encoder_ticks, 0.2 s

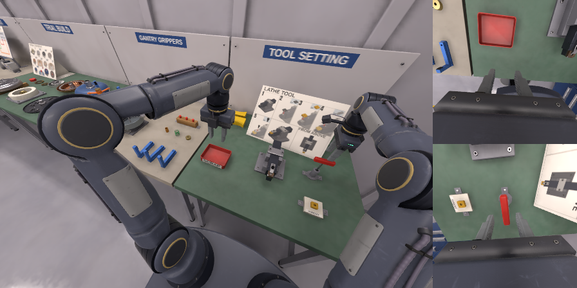R joints -18 42 -27 55 -2 85 87, 589 -237 170, -1 0 -100, 100 1 -1, 44. L joints -10 11 8 88 -21 88 20, 421 200 241, 0 0 -100, 0 -100 0, 40. Torso joints 462. Base. Camera 47 33 627, 63 29 -72, 41 -91 0
1845,2529,1737,2674,2024,3017,3035,44,1935,2176,2136,3047,1814,3045,2273,40,462,0,0,2048

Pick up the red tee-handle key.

1849,2532,1737,2697,2025,2989,3033,44,1935,2175,2136,3047,1814,3045,2273,40,462,0,0,2048
